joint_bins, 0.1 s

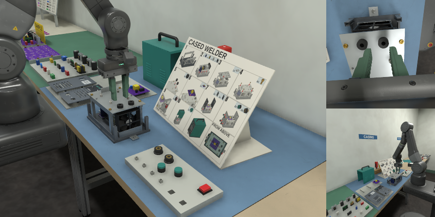R joints 9 28 120 0 32 -99, 353 -113 939, 0 0 -100, -100 -1 0, 30. Torso joints 511. Base. Camera -54 -946 1339, 51 74 -44, 82 -57 0

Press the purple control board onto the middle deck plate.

118 129 124 128 132 138 87 128 128 128 128
